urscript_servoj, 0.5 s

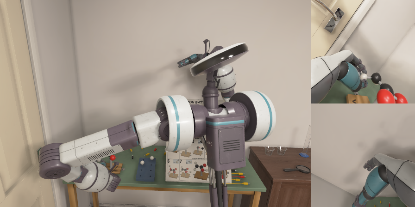R joints 80 25 -14 127 55 -100 105, 619 -55 710, 24 89 -38, 94 -31 -13, 119, tips 21 -14 152, 30 130 154, 6 130 155. L joints 21 78 -62 114 127 79 21, 527 519 99, 96 -15 -25, -21 -94 -26, 16, tips 21 -40 153, 34 -77 154, 8 -75 154. Torso joints 520. Base. Camera -762 471 926, 92 -24 -32, -25 -97 1
servoj([1.4013, 0.4300, -0.2386, 2.2184, 0.9631, -1.7462, 1.8390]) # right
rq_move(0) # right
set_thumb([0.021, -0.014, 0.152]) # right
set_index([0.030, 0.130, 0.154]) # right
set_middle([0.006, 0.130, 0.155]) # right
servoj([0.3695, 1.3531, -1.0838, 1.9890, 2.2192, 1.3710, 0.3731]) # left
rq_move(221) # left
set_thumb([0.021, -0.040, 0.153]) # left
set_index([0.034, -0.077, 0.154]) # left
set_middle([0.008, -0.075, 0.154]) # left
set_torso([0.520])
set_base([0.000, 0.000, 0.0000])

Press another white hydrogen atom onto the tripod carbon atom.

servoj([1.3983, 0.4322, -0.2348, 2.2175, 0.9654, -1.7443, 1.8363]) # right
servoj([0.3774, 1.3339, -1.0778, 1.9994, 2.2248, 1.3761, 0.3395]) # left
rq_move(253) # left
set_thumb([0.024, -0.064, 0.145]) # left
set_index([0.031, -0.064, 0.150]) # left
set_middle([0.008, -0.063, 0.150]) # left
set_base([0.000, 0.000, 0.0012])
